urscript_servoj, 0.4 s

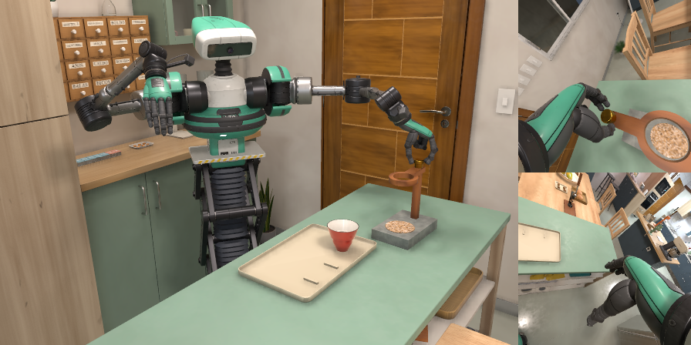R joints 84 60 -47 114 -108 100 -136, 465 -245 396, 0 0 -100, 100 0 0, 96, tips 15 -12 123, 21 106 124, 4 106 125, -13 107 122, -28 104 102. L joints 92 68 -86 83 52 -93 89, 523 526 232, 2 0 -100, -23 -97 0, 34, tips 15 -22 124, 24 -71 125, 6 -71 125, -10 -40 62, -21 -39 57. Torso joints 340. Base. Camera 1775 -296 674, -92 22 -31, 24 97 -3
servoj([1.4675, 1.0517, -0.8118, 1.9895, -1.8913, 1.7490, -2.3781]) # right
rq_move(0) # right
set_thumb([0.015, -0.012, 0.123]) # right
set_index([0.021, 0.106, 0.124]) # right
set_middle([0.004, 0.106, 0.125]) # right
set_ring([-0.013, 0.107, 0.122]) # right
set_little([-0.028, 0.104, 0.102]) # right
servoj([1.6104, 1.1948, -1.5028, 1.4499, 0.9121, -1.6211, 1.5584]) # left
rq_move(164) # left
set_thumb([0.015, -0.022, 0.124]) # left
set_index([0.024, -0.071, 0.125]) # left
set_middle([0.006, -0.071, 0.125]) # left
set_ring([-0.010, -0.040, 0.062]) # left
set_little([-0.021, -0.039, 0.057]) # left
set_torso([0.340])
set_base([0.000, 0.000, 0.0000])

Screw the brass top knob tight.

servoj([1.4677, 1.0527, -0.8109, 1.9925, -1.8900, 1.7499, -2.3760]) # right
servoj([1.5974, 1.0431, -1.4821, 1.2531, 0.9103, -1.8331, 1.8144]) # left
rq_move(163) # left
set_ring([-0.010, -0.040, 0.065]) # left
set_little([-0.021, -0.039, 0.059]) # left
set_base([0.000, 0.000, -0.0003])
